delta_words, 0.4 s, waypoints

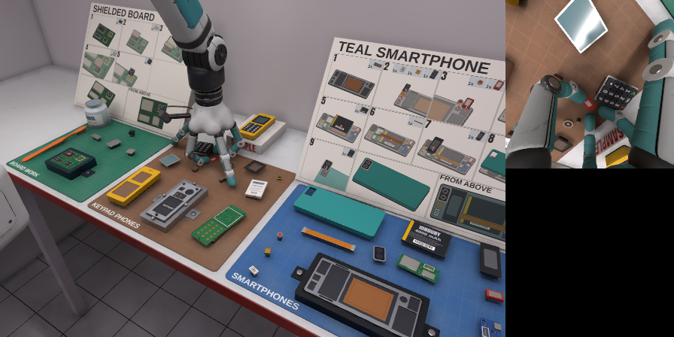R -97 473 701, 0 100 0, 74 0 67, 28, tips 0 -22 132, 113 -36 129, 13 18 132, -13 18 132, -111 -36 131. Camera 472, -1 58 81, 100 1 0

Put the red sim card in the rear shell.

R down 2 tipaway 0 close 7t500504500i500500500m497497500r503496500l499500499
